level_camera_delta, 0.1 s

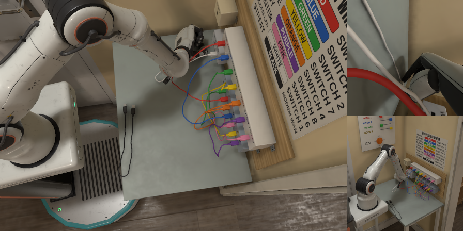R 114 902 626, 72 63 29, -39 3 92, 8, tips 22 45 177, 22 87 178, 9 62 106, -14 57 93, -30 55 84. Camera 920, -1 95 32, 100 1 0

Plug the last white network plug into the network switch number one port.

R500502500500500500495t500507499i501495500m500500500r500500500l500500500
